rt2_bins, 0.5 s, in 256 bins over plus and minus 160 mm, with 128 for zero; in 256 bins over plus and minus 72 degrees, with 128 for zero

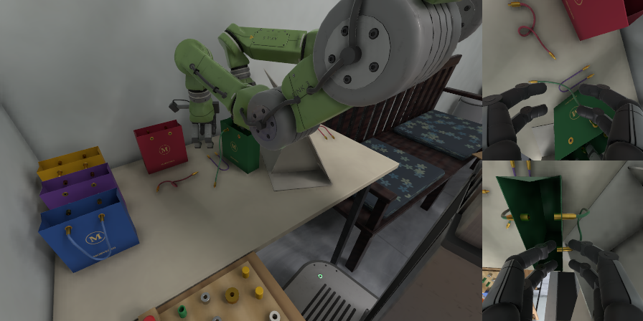R 469 -2 152, -30 1 -95, -4 -100 0, 18, tips 18 -17 146, 18 17 147, -18 17 146, -18 -17 146. L 526 139 128, 9 -8 -99, 72 -68 12, 44, tips 18 30 131, 18 -30 131, -18 -30 131, -18 30 130. Base. Camera -17 477 509, 60 -54 -59, -67 -74 -2

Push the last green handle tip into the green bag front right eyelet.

0 129 128 122 128 128 128 220 128 128 128 128 128 128 128 128 128 128 128 128 102 161 98 133 132 52 166 128 128 128 128 128 128 128 128 128 128 128 128 128 128 128
